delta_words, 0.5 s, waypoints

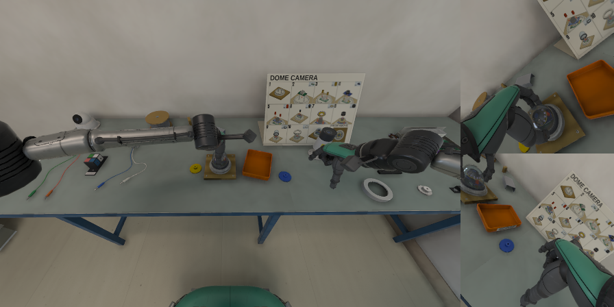R 291 397 291, 0 100 1, -26 -1 97, 66, tips 15 -8 124, 15 102 125, 6 44 74, -10 40 66, -22 39 59. L -38 410 363, 1 100 0, -1 0 -100, 49, tips 15 -11 125, 24 -76 126, 6 -75 125, -10 -43 56, -22 -42 51. Base. Head 0 32. Camera 1176, 0 74 68, 100 0 0

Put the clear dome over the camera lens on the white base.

R open 1t500498500i501503499m500500502r500500500l500500500 L down 3 close 15t501487499i499506499m500507499r500500500l501501501 B500500500
